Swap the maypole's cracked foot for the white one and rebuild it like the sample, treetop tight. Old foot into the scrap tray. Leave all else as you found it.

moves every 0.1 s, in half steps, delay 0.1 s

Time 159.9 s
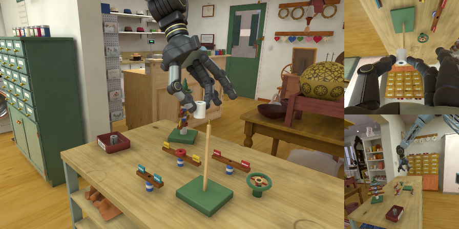C518 R519536394531588463579497561025t500474676i530595676m500522678r470595676e424403366

R519492487500484500500
R509508496
R504512499500498500500
hold
R498500500
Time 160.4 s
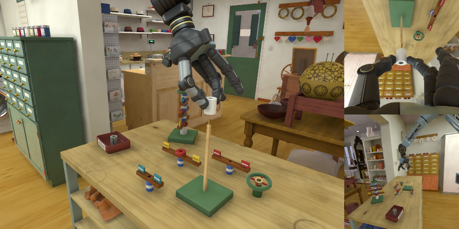C518 R524534391536588468570497571025t500474676i530595676m500522678r470595676e423401363

hold
hold
hold
R500510500
R502520502
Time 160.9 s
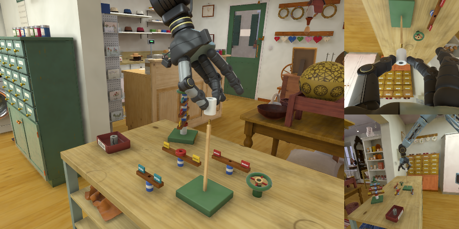C518 R523534391536587468570497571025t500474676i530595676m500522678r470595676e423401363

R502532502
R500538500
R498558498e529522510
R500578500e540534514
R500602500e549546522
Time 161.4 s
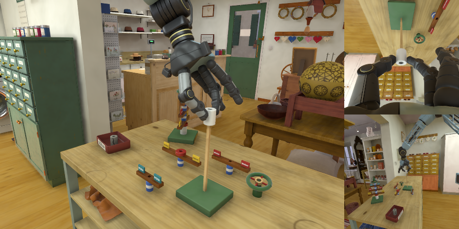C518 R524542391536587468570497571025t500474676i530595676m500522678r470595676e427405365

R500612500e551552530
R498616500e554558535
R500616500e554560535
R498614502e550562536
R498604500e544562535
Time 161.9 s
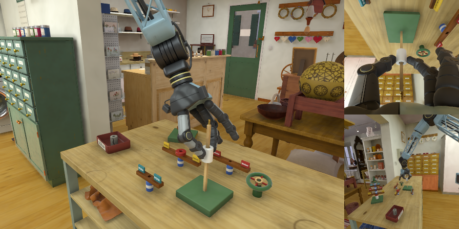C518 R524570392536588468571497571025t500474676i530595676m500522678r470595676e441418372

R498584502e535552529
R500562500e524540521
R500538500e516526513
R500522500e509516508
R500508500e504506503
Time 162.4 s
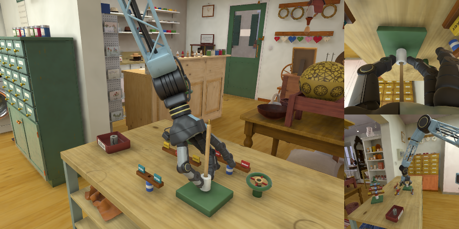C518 R523590392536588468571497571025t500474676i530595676m500522678r470595676e449431379

Re502502500
R500500500
hold
hold
Rt500504499m500495499
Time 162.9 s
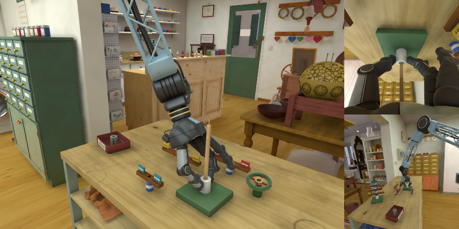C518 R524591392536588468570497571025t500474676i530595676m500522678r470595676e450432379

Rt500499500m500499500
Rm500501500
Rt500499500
Rt500499500m500501500
Rt500499500
Rt500495500i500502499m500505500r500502499
Rt500494500i500516492m500506500r500515492
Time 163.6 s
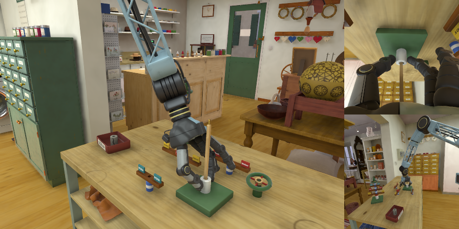C518 R524591392536588468570497571029t500472676i530595676m500525678r470595676e450432379

Rt500496500i500520488r500517491
Ri500520487r500516490
Ri500511491r500515489
Ri500510492r500513490
R495492505t500497500i500509492m500503500
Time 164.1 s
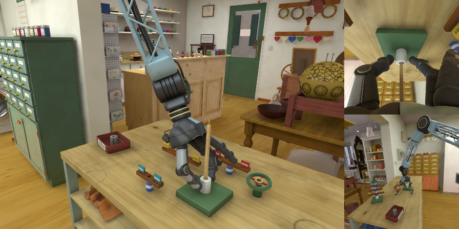C518 R524591392536588468570497571039t500468676i530615665m500530678r470617663e450432379

R488480512t500496500m500504500r500505496
R474462530i500505496
R460446549i500505496
R455448575r500501499e465466522
R457466596i500504496e475486534
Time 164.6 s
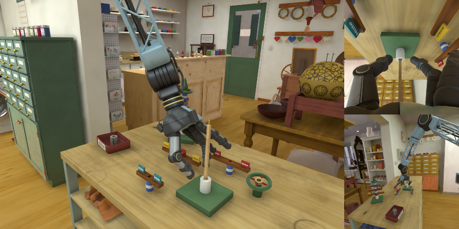C518 R518583399536588468570496571047t500464676i530622660m500534678r470624657e445426381

R465490607e489508547
R472504615e497522556
R475510609e499528555
R479510596e500528551
R484508574500500498500e499522538
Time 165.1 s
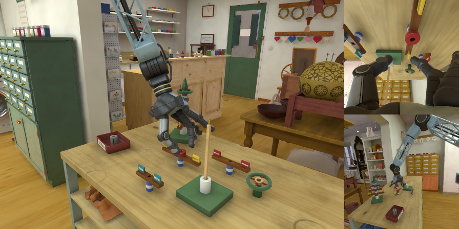C518 R510581426536588468571497571047t500464676i530625657m500534678r470625657e442427392

R490504551
R493504525
R498500510
hold
hold
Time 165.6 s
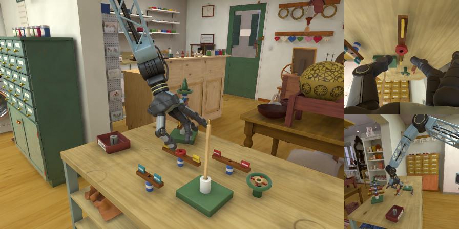C518 R508582435537587468571496571047t500464676i530625657m500534678r470625657e441431398

hold
R500510500
R500522498
R500534498
R500540498
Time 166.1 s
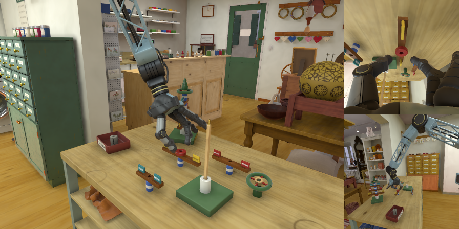C518 R508585435537587468571496571047t500464676i530625657m500534678r470625657e442432399

R500534500
R500522502
R500510502
hold
hold
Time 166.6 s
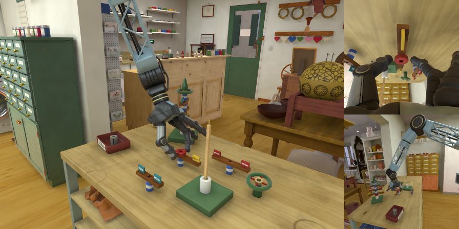C518 R508591435537587468571496571047t500464676i530625657m500534678r470625657e444437402

Rt500502500m500498500
Rt500505500m500494500
R500500500500500502500
Rt500506500m500494500
Rt500505500m500495500
Rt500501499m500498499
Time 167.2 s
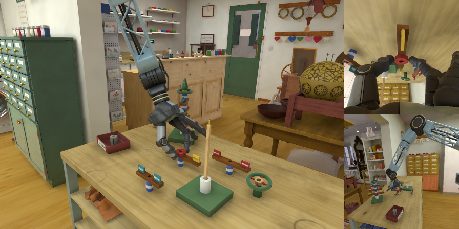C518 R508591435536588468571497571037t500468676i530625657m500529678r470625657e444437402

Rt500503499i500497502m500493498r500497502
Rt500506498i500493506m500489496r500493506
R500496500t500508498i500492506m500488497r500492506
R498484498t500509498i500492506m500489497r500492506
R501466496i500492506r500492506
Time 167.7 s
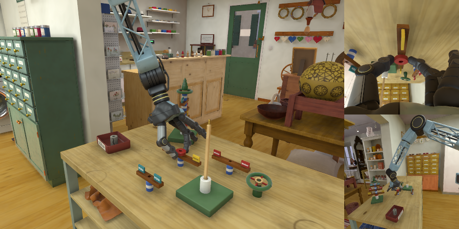C518 R508591435536588468570497571033t500470676i530618662m500526678r470618662e444437402

R502438490t500508498i500492505r500492505e486458469
R507414483i500492505r500492505e478444455
R512402468i500492505r500492505e474436446
R517402452i500493504r500493504e470436443
R520410439i500493504r500493504e471438437
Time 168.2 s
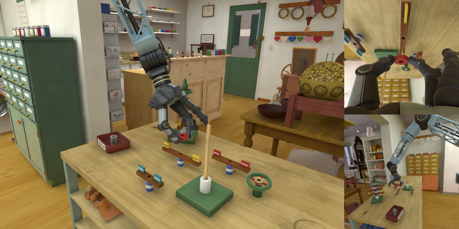C518 R510573430537588468570497571033t500470676i530606670m500526678r470606670e440426394

R526418428i500493504r500493504e474446436
R527426422e476452436
R530430420i500494503r500494503
R530432418
R530432418
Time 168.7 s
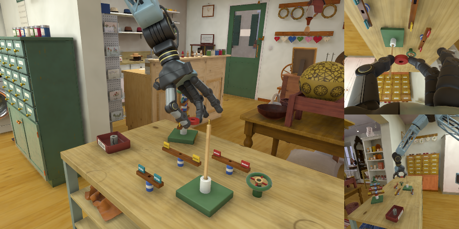C518 R516553412536588468570497571033t500470676i530597675m500526678r470597675e432412378

R529434422
R526440428
R520456441
R515472456e490488469
R509496475
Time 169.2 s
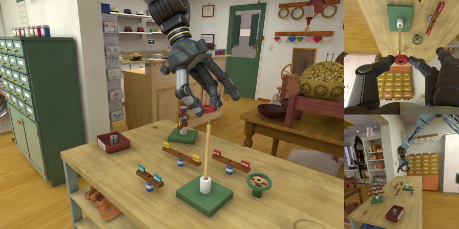C518 R523539394536588468570497571033t500470676i530595676m500526678r470595676e425404366

R507510487
hold
hold
R498500500
hold
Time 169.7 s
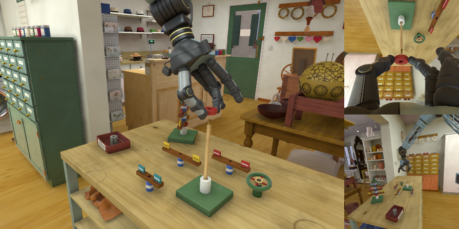C518 R524539391536587468570497571033t500470676i530595676m500526678r470595676e426404363

hold
R500510502
R500518502
R502528502
R502532500
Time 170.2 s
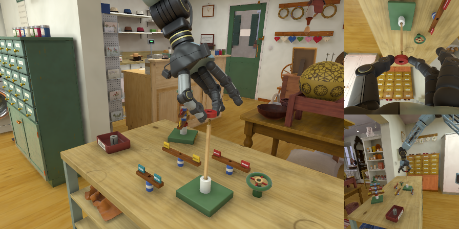C518 R524542391536587468571497571033t500470676i530595676m500526678r470595676e427405364

R500542500
R498556500
R498578500e538536515
R500596500e547546521
R500606500e550552526
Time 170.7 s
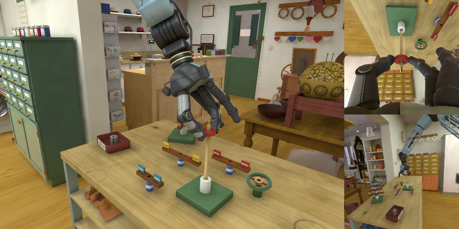C518 R524557392536588468571497571033t500470676i530595676m500526678r470595676e433410367

R500606500e549554532
R498598502e543554531
R498588500e537550530
R498568502e528540524
R500548500e519530516
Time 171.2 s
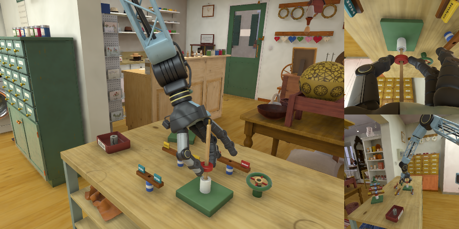C518 R524582391536588468571497571033t500470676i530595676m500526678r470595676e445424375

R500530500e512518511
R500520500e507512505
hold
R500502500
hold
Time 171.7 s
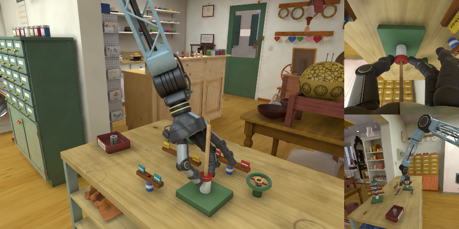C518 R524587392536588468571497571033t500470676i530595676m500526678r470595676e448429377

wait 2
Rt500504499m500494499
Rt500500499m500499500
Rt500499500m500501500
Rt500499500
Rt500499500m500501499
Rt500499500m500501500
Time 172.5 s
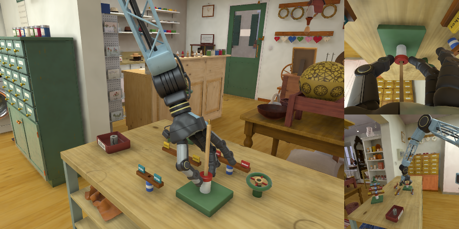C518 R524588392536588468570497571036t500469676i530595676m500528678r470595676e448429377

Rt500495500i500502499m500505500r500502499
Rt500494500i500514493m500506500r500514492
Rt500496500i500520489r500520489
Ri500519488r500518489
R493496507i500515489r500513491
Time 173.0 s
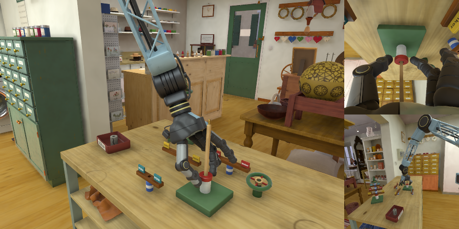C518 R524588392536588468570497571047t500464676i530607670m500534678r470607670e448429377

R485486515i500511492r500511492
R470476539i500507494
R455466565i500504497r500505496
R448470590500500500500t500503500i500502498m500497500r500502498e473482535
R451480605t500505500m500496500e481496543
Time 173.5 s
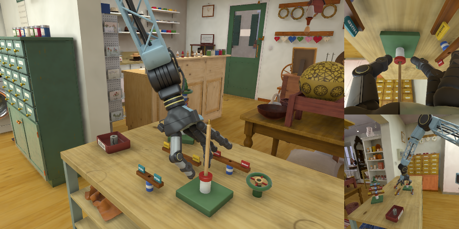C518 R518584399536588468570497571048t500463676i530624658m500535678r470624658e444426381

R458496612m500496500e490510551
R465504615t500505500m500496500e493520558
R468506610t500505500m500496500e495524556
R471506596m500496500e494524550
R477504575t500501500m500498500e494518540
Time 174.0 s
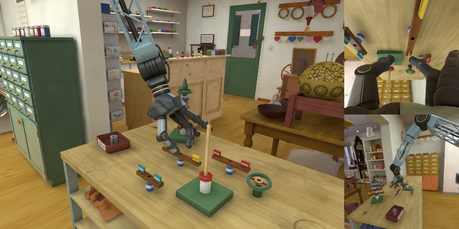C518 R508582426536587468571497571036t500470676i530620661m500529678r470625657e441428394

R486504550t500504499i500502498m500493499r500496504e497512526
R493500527t500501500i500504496m500498500r500500501e499506514
R496502509t500503499i500504496m500497499r500499501
Rt500500501i500503497m500502501r500501499
hold
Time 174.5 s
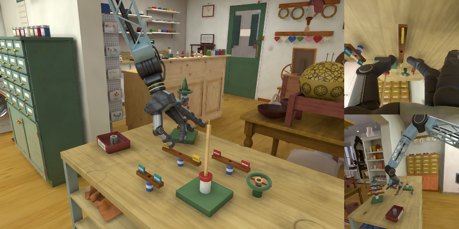C518 R505582438536587468571497571028t500473675i530619662m500524677r470623658e441431400

R500498500i500503497r500503497
Ri500507494
hold
R500506500i500508493
R500518498i500503497
R500534498
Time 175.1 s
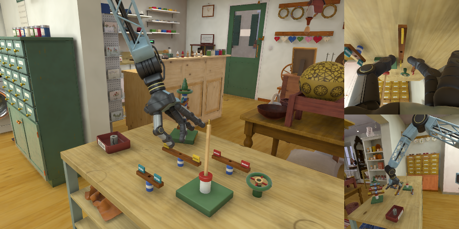C518 R505583438536588468570497571030t500473676i530624658m500526678r470622659e441431400

R502548500
R500550500
R500538498e512526511
R498520500e507514503
R500508500e504506501
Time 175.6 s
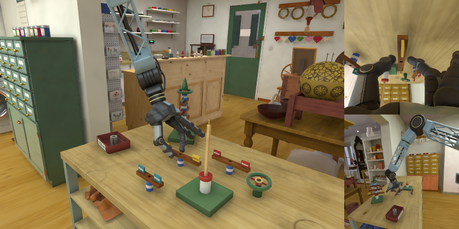C518 R505593438536587468571497571030t500473676i530625657m500526678r470622659e443438404

hold
hold
Rt500505500m500496500r500502498
Rt500508500m500493500
Rt500506500m500490500
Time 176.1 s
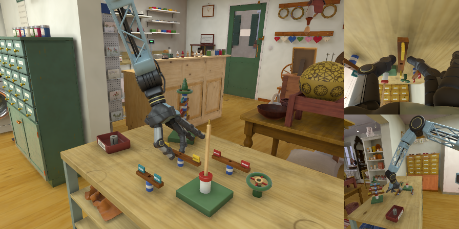C518 R505594438536588468570497571026t500474676i530625657m500524678r470622660e444439404

Rt500506500m500494500r500503497
Rt500502499m500499499
Rt500506498i500498502m500492497r500502498
Rt500511495i500493506m500484493r500499501
Rt500514494m500479491r500495504
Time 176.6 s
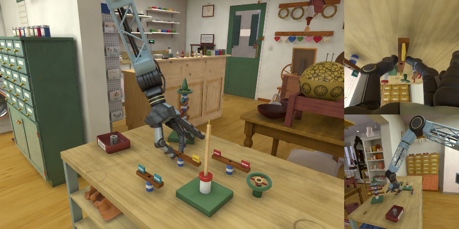C518 R505594438536588468570497571016t500480676i530624658m500519678r470620661e444438404

R500490500i500492506r500492506
R500474498t500513495i500492506r500492506
R504448489i500492506r500492506
R511424474i500492505m500479491r500492505e482446458
R523408456i500492505r500495503e481438441
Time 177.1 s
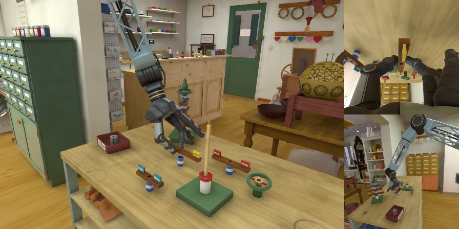C518 R505587437536587468570497571014t500481675i530612667m500518678r470610669e442435402

R530406441i500492505e480438433
R535410434i500492505r500496502e478440433
R536412432i500492504r500495503e478444433
R536414430e476446434
R536412430r500496502e474450436
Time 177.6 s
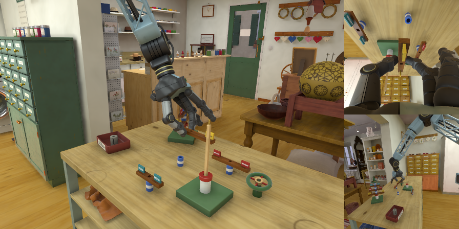C518 R513564421537588468570496571014t500481675i530599675m500518678r470603673e437419386

R536412432i500496501r500498501e471454439
R534412431e469456441
R533418435i500498501r500498501e470462447
R530428441e472468456
R523444456e480478468
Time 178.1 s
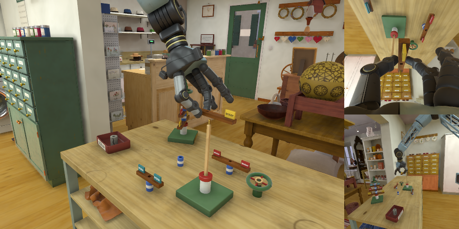C518 R522542404537588468570496571014t500481675i530595676m500518678r470599675e429408371

R514462472
R509480485
R503494494
hold
hold
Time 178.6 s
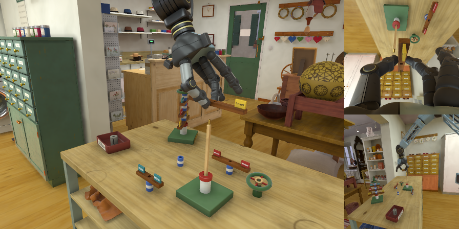C518 R525536399536588468570497571014t500481675i530595676m500518678r470598675e426404366

hold
R491508492500498500500
R485518483
R480524476500496500500
R482526478
R489526486
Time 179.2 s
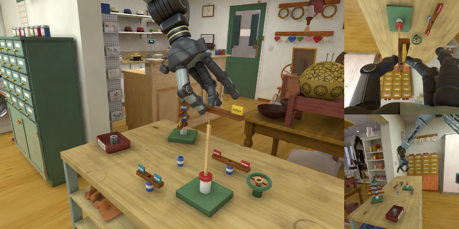C518 R522539395537587469569497572014t500481675i530595676m500518678r470598675e425403365

R495526495
R500526500
R500526500
R498526500
R498528500
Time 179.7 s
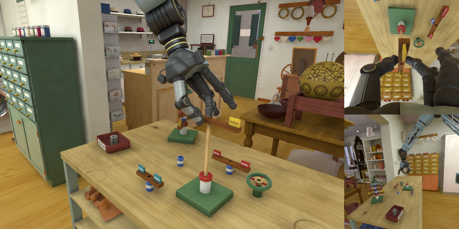C518 R521546394537588469569497572014t500481675i530595676m500518678r470598675e427405366

R500538502e520518504
R500554500e529526508
R500580498e539538520
R500600500e547548532
R500610500500498498500e550558534
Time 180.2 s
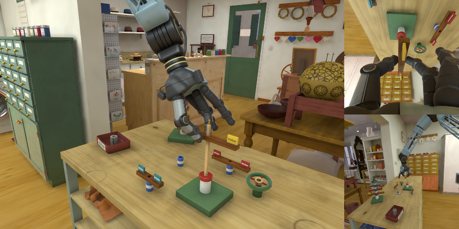C518 R521560394537588469569497572014t500481675i530595676m500518678r470598675e433411369

R500604500e546556533
R498582500e537548528
R498562500
R498540500
R500522500
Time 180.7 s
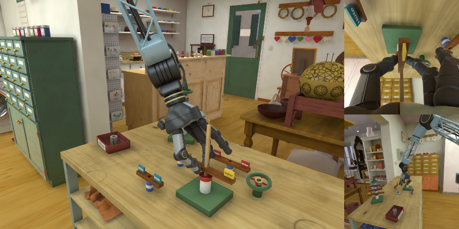C518 R520582394538587469568496573014t500481675i530595676m500518678r470598675e444424376

R500510500
R500502500
hold
hold
Rt500509497m500484494
Rt500503499m500494498
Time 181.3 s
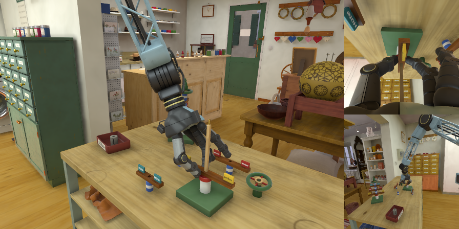C518 R520584394538587469568496573014t500481675i530595676m500518678r470598675e445426378

Rt500499500m500501500
hold
Rt500499500
Rm500500499
Rt500497500m500502500
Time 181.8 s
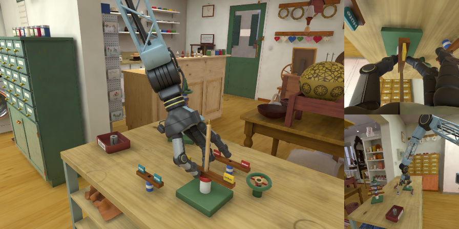C518 R520584394538587469568496573018t500479676i530595676m500520678r470598675e445425378

Rt500494500i500510495m500506500r500509495
Rt500494500i500517491r500515491
Ri500517490r500520487
Rt500498500i500516489m500501500r500516488
Ri500514489r500510492
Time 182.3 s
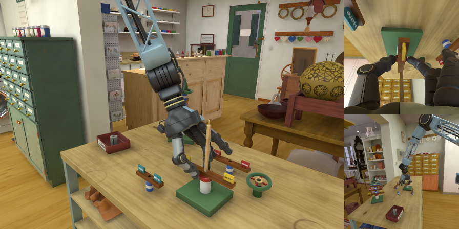C518 R521584394538587469568496573029t500473676i530609669m500525678r470612667e445425378

R498498502t500499500i500511492m500501500r500505496
R493488507i500507495
R482474517r500505496
R465452534r500503497
R452438548
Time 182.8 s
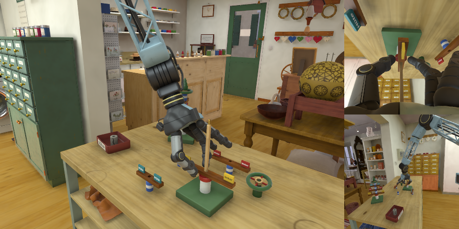C518 R519582396538587469568496573031t500472676i530624657m500526678r470623659e444424378

R449438561i500501499r500502498e460460508
R454456568500502502500r500504496
R469496577i500502498
R483532586
R493560590498502500500
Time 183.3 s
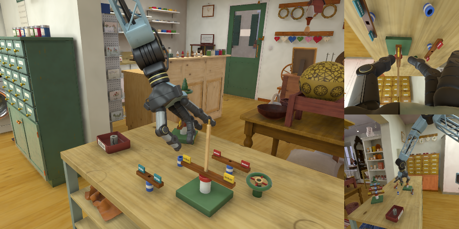C518 R508570411537588469569496572032t500472676i530623659m500527678r470622659e436416382

R499570587e534570564
R501566578500502500500
R502556565
R501538545
R499526528
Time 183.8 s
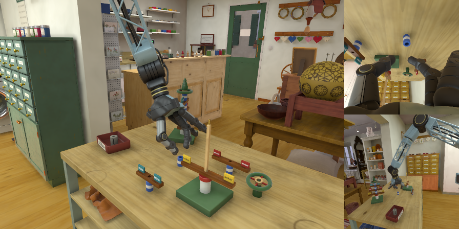C518 R508586431536587468570497571032t500472676i530623659m500527678r470622659e443432397

R500510512
R501502504
hold
hold
R500510500
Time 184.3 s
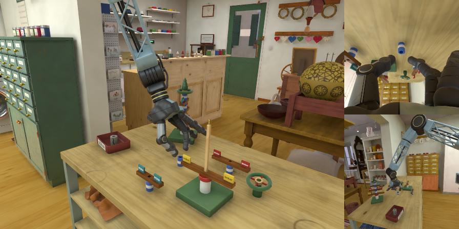C518 R508589435537587468570497571032t500472676i530623659m500527678r470622659e444435401

R500520500
R500534500
R500540500e512526511
R498534500e513524509
R500522498e507516503
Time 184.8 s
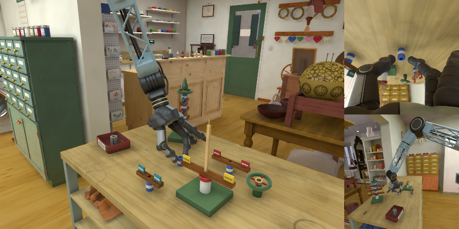C518 R508596435537587468570497571032t500472676i530623659m500527678r470622659e445439403

hold
R500502500
Rt500502500i500502498m500498500r500503497
Rt500505500m500495500
Rt500505500m500492500
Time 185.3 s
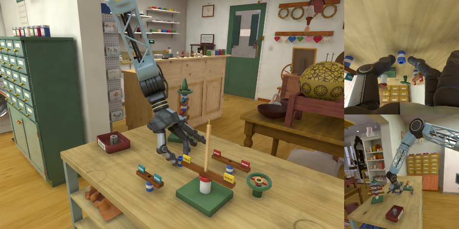C518 R508598435537587468570496571030t500472676i530622659m500526678r470622660e446442403

Rt500505500m500495500
Rt500505500m500495500
Rt500505500m500496500
Rt500502499i500502498m500495498r500503497
Rt500504498i500499501m500491496r500499500
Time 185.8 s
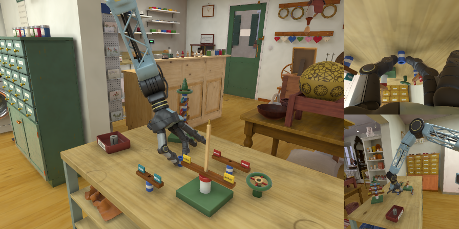C518 R508598435537587468570496571019t500478676i530622660m500520679r470621660e446442403

R500498500t500506497i500495504m500488495r500495504
R500482498t500507497i500492506r500493505
R501462496t500508497i500491507r500495504
R505430485i500492506r500497502
R507408473500502500500i500492505r500499501e477434453
